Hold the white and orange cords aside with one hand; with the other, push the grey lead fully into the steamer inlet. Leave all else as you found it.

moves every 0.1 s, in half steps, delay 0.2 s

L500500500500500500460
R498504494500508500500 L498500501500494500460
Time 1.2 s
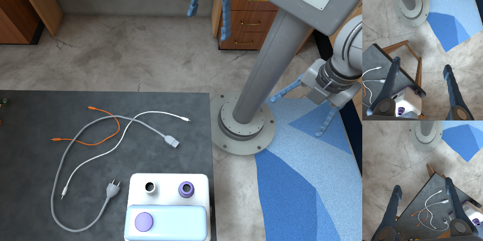C564 R523621388500600500568500427124e478573457 L579633318500600500568500427124e659573294

R495508486500522500500 L497500502500486500460
R491518470500550500500 L492500503500472500460
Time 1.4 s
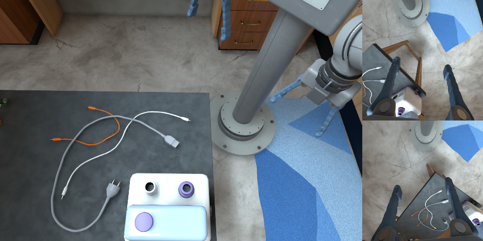C564 R523621388500600500568500427124e478573457 L579633318500600500568500427124e659573294

R485528454500578500500 L491500504500456500460
R482538439500604500500 L486500505500442500462
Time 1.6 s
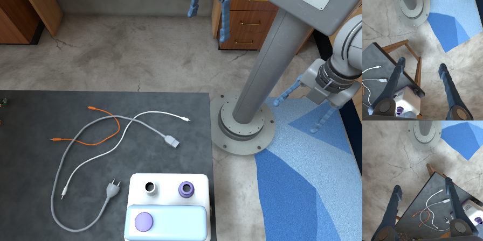C564 R523622387500600500564500423124e478573456 L579633318500600500571500430085e659573293

R480544429500620500500e508552445 L485500506500432500500
R479546424500628500500e511558442 L481500508500428500500
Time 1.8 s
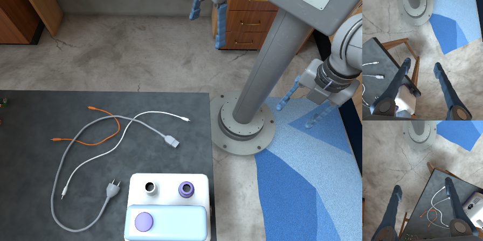C564 R521624383500600500546500411124e478575454 L578633318500600500579500439055e658574293

R478546423500632500500e514562439 L481500508500426500500
R477548421498632501500e518562441 L482500510500424500500
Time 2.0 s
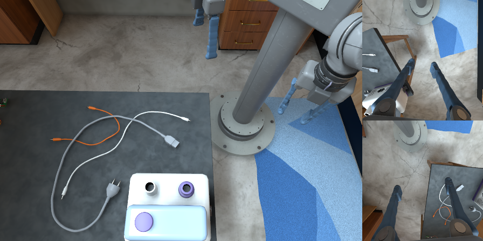C564 R520627378500600501514500401124e479578450 L577633319500600500589500455046e656574293

R475548422498632501460e519560443 L481500508500424500500
R475548422499632503460e523560442 L481500508501424502500
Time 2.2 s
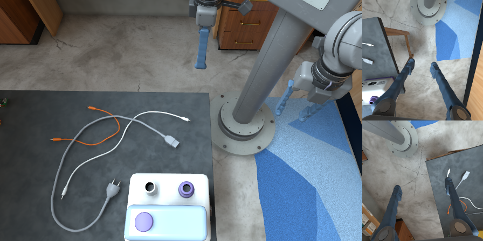C564 R518631372501600501479501402124e480583445 L575633319500600500596500473046e655575293

R475548422499634503460e526546446 L481502508501424502500
R478548423498634501500e526538446 L483500507501424502500
